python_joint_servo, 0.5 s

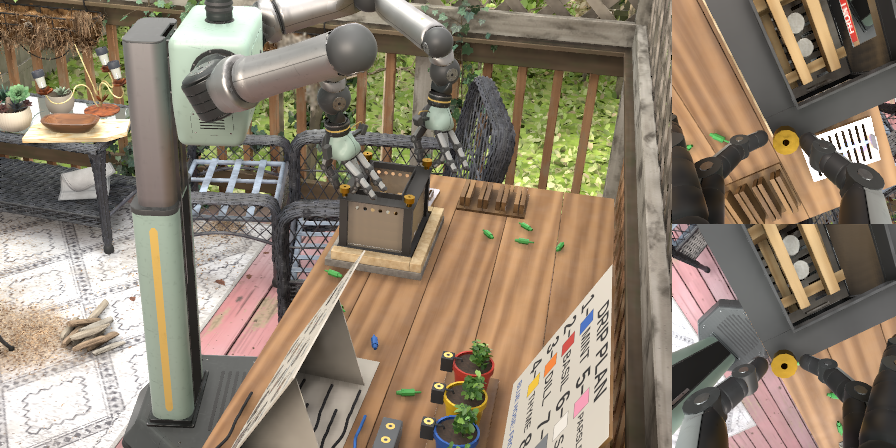R joints 118 27 -114 142 -62 -1 -123, 355 -87 204, 12 10 -99, 81 -59 4, 30, tips 0 -25 145, 23 99 132, 0 23 147, -23 103 129. L joints 107 18 -114 83 -71 27 111, 568 87 203, -12 -10 -99, -73 68 2, 31, tips 0 25 145, 23 -101 131, 0 -23 146, -23 -102 129. Torso joints 773. Base. Camera 383 -1986 1113, -2 88 -47, 100 3 2
right.servo_j([2.056, 0.477, -1.983, 2.474, -1.084, -0.020, -2.149])
right.gripper.move(0.030)
right.move_thumb(0.000, -0.025, 0.145)
right.move_index(0.023, 0.099, 0.132)
right.move_middle(0.000, 0.023, 0.147)
right.move_ring(-0.023, 0.103, 0.129)
left.servo_j([1.865, 0.322, -1.991, 1.440, -1.240, 0.467, 1.942])
left.gripper.move(0.031)
left.move_thumb(0.000, 0.025, 0.145)
left.move_index(0.023, -0.101, 0.131)
left.move_middle(0.000, -0.023, 0.146)
left.move_ring(-0.023, -0.102, 0.129)
torso.move(0.773)
base.move(0.000, 0.000, 0.000)

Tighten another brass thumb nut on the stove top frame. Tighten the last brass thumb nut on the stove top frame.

right.servo_j([2.063, 0.468, -2.001, 2.472, -1.069, -0.030, -2.886])
right.gripper.move(0.019)
right.move_thumb(0.000, -0.017, 0.143)
right.move_index(0.023, 0.102, 0.129)
right.move_middle(0.000, 0.012, 0.144)
right.move_ring(-0.023, 0.101, 0.130)
left.servo_j([1.842, 0.329, -1.961, 1.428, -1.266, 0.449, 2.660])
left.gripper.move(0.019)
left.move_thumb(0.000, 0.019, 0.144)
left.move_index(0.023, -0.103, 0.129)
left.move_middle(0.000, -0.015, 0.145)
left.move_ring(-0.023, -0.102, 0.130)
